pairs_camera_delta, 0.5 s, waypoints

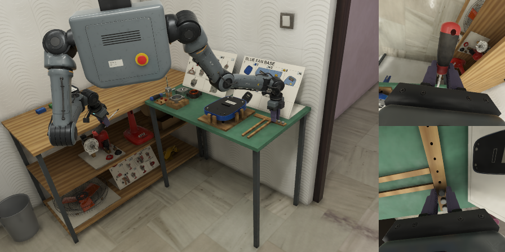R 485 -43 1760, 11 85 51, 72 -42 55, 24. L -457 -18 1689, 15 59 79, -82 -37 43, 27. Base. Camera 933, -11 -86 -51

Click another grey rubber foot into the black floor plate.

R: position x=-2 y=-18 z=-11 grip=-23 | L: position x=+0 y=+0 z=+0 grip=-27 | base forward=+0 left=+0 turn_left=+0.0
